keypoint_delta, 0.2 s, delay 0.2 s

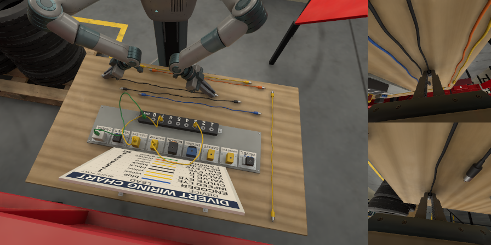R -392 896 664, -70 70 12, -17 0 -99, 13. L 167 895 559, 69 70 -15, 21 0 98, 14. Base. Camera 1773, 2 92 40, 100 -2 0

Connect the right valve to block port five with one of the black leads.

R500445493518518487521518513 L497445495480516496487516521 B500500500
